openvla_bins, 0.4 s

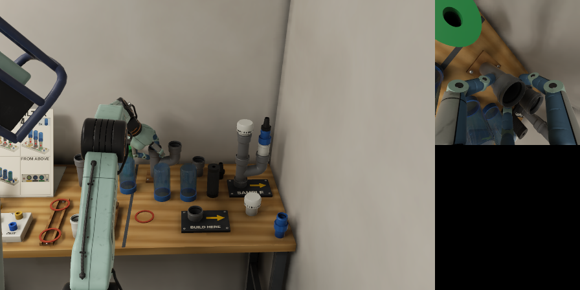R -225 25 1510, 34 51 79, 86 -52 -4, 44, tips 0 -32 146, 27 15 146, -23 14 146. Base. Camera 896, 4 -87 -50

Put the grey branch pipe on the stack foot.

129 100 113 128 128 128 52 128 128 128 128 128 128 128 128 128 128 128 128
